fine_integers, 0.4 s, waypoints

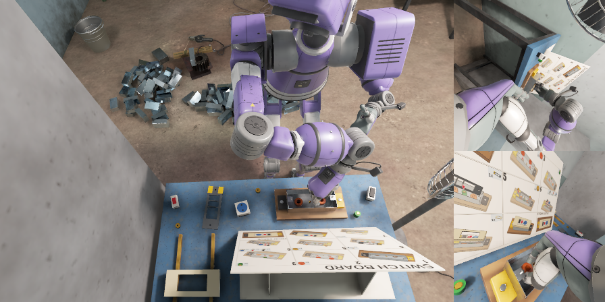R 456 17 893, 8 6 -99, 54 -84 -1, 9, tips 13 30 124, 16 63 125, 7 45 62, -10 44 56. L 214 158 952, 34 -63 70, -69 34 64, 96, tips 15 12 123, 21 -106 124, 4 -106 125, -13 -107 122. Base. Camera 758 -184 1732, -51 -10 -86, -1 99 -12
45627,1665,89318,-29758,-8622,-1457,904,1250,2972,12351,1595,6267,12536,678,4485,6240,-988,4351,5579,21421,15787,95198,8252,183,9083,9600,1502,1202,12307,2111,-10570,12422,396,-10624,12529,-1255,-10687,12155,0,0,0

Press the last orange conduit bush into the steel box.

45627,1666,88718,-29745,-8626,-1466,0,1959,6937,10392,2349,2244,10227,674,4485,6224,-987,4338,5657,21446,15772,95164,8252,183,9082,9600,1499,1196,12309,2112,-10563,12425,394,-10617,12531,-1257,-10692,12153,18,10,2
